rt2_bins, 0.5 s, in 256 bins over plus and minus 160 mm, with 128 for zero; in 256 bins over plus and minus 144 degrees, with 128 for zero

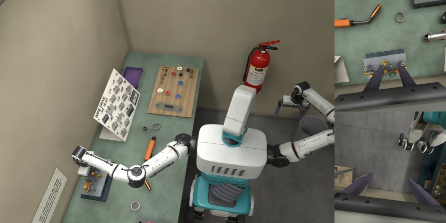R 382 -336 218, 0 0 -100, 0 100 0, 128. L -130 722 186, 0 1 -100, -100 -1 0, 51. Base. Camera -615 115 1600, 56 16 -82, 18 -98 -7

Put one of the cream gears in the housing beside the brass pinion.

0 128 128 128 128 128 128 0 127 124 131 128 128 128 154 128 128 128
